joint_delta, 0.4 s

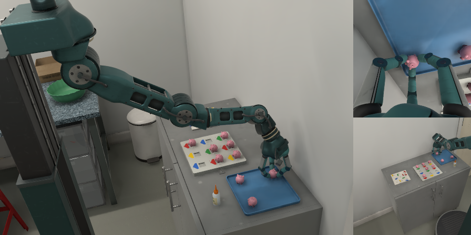R joints -3 47 34 -33 -56 -122, 658 -24 28, 0 0 -100, -74 67 0, 26, tips 0 -21 152, 20 11 152, -18 10 152. Torso joints 706. Base. Camera 251 -992 943, 7 84 -53, 98 -15 -11

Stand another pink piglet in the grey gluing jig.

R507526492521455514485t500507497i490494496m510494495 B500500500
